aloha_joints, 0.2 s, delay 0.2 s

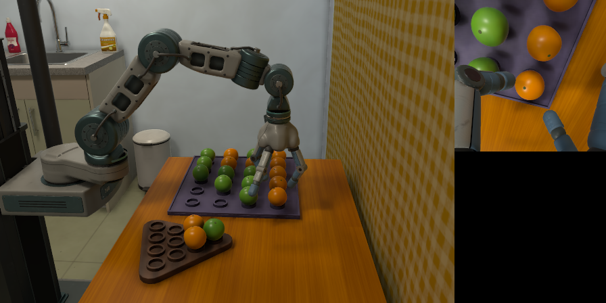R joints 24 -25 33 79 0 68 30, 665 -66 89, 0 0 -100, 87 -49 0, 58, tips 0 -39 157, 124 0 138, 0 39 157, -124 0 138. Torso joints 464. Base. Camera 650 -1096 580, -10 92 -37, 99 10 -3
[0.424, -0.428, 0.583, 1.375, 0.001, 1.181, 0.517, 0.36, 0.000, -0.039, 0.157, 0.124, 0.000, 0.138, 0.000, 0.039, 0.157, -0.124, 0.000, 0.138, 0.464, 0.000, 0.000, 0.000]

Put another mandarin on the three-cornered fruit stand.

[0.430, -0.435, 0.608, 1.414, 0.001, 1.116, 0.517, 0.36, 0.000, -0.040, 0.157, 0.124, 0.000, 0.138, 0.000, 0.039, 0.157, -0.124, 0.000, 0.139, 0.464, 0.000, 0.000, 0.000]
